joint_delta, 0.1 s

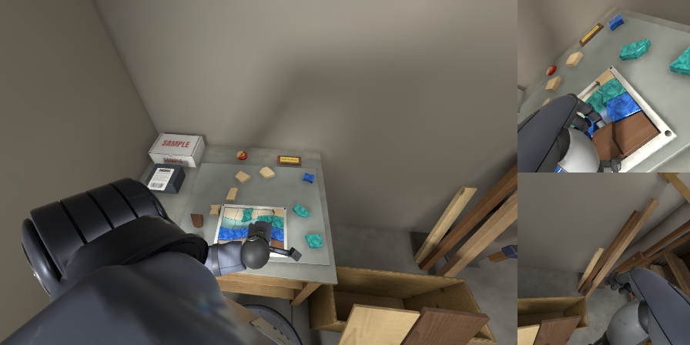R joints 52 73 -25 118 -109 90 -146, 487 -363 438, 0 0 -100, 100 0 0, 96, tips 15 -12 123, 21 106 124, 4 106 125, -13 107 122, -28 104 102. L joints -18 26 -33 123 -25 -82 74, 325 204 39, 0 0 -100, -85 -53 0, 30, tips 15 -15 124, 15 -75 125, 7 -45 63, -10 -42 56, -22 -42 51. Torso joints 829. Head 40 50. Camera 109 49 736, 49 41 -77, 64 -77 0

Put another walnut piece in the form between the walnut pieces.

L499498498491496508504485t502480496i502521496m500500500r500501501l500500500
